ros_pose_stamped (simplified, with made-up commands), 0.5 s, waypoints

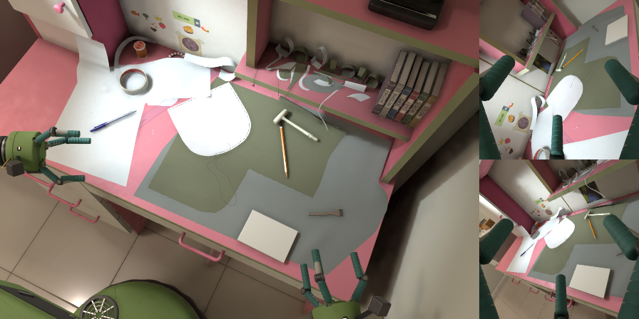R 416 -404 275, 85 53 -7, 52 -85 -8, 102. L 418 131 255, 46 -88 -12, -86 -41 -31, 102. Camera 210 -325 1072, 37 17 -92, 42 -91 0
right_pose: {position: {x: 0.4160, y: -0.4042, z: 0.2748}, orientation: {x: -0.711, y: -0.173, z: -0.648, w: 0.213}}
right_gripper: {position: 0.1019}
left_pose: {position: {x: 0.4178, y: 0.1310, z: 0.2554}, orientation: {x: 0.571, y: -0.483, z: 0.616, w: 0.247}}
left_gripper: {position: 0.1020}

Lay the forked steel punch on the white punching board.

right_pose: {position: {x: 0.4162, y: -0.4042, z: 0.1799}, orientation: {x: -0.711, y: -0.173, z: -0.648, w: 0.213}}
right_gripper: {position: 0.1020}
left_pose: {position: {x: 0.4179, y: 0.1310, z: 0.1603}, orientation: {x: 0.571, y: -0.483, z: 0.616, w: 0.247}}
